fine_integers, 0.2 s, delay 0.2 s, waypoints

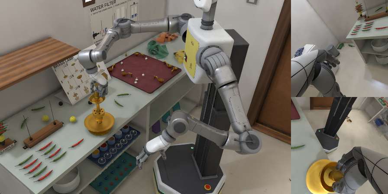R 657 14 273, 33 -11 -94, -88 32 -35, 35, tips 14 25 134, 26 76 136, 7 76 135, -11 44 71. L 421 500 223, 0 0 -100, -99 -17 0, 104, tips 9 10 133, 25 -112 135, 7 -113 135, -11 -113 131. Base. Camera 601 1301 1189, -14 -79 -60, -99 16 2
65728,1374,27337,-16685,23692,-4145,3450,1435,2510,13441,2588,7572,13553,699,7588,13544,-1075,4366,7145,42072,50048,22264,24028,-20232,-4,10370,876,998,13307,2489,-11243,13485,650,-11259,13531,-1137,-11327,13128,0,0,0

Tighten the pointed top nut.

65697,1176,27537,-23667,15687,-2809,3445,1421,2521,13440,2588,7566,13555,699,7593,13540,-1072,4363,7078,42178,50006,22330,24031,-20262,8,10370,877,993,13309,2489,-11245,13485,650,-11257,13531,-1137,-11329,13127,8,1,-1
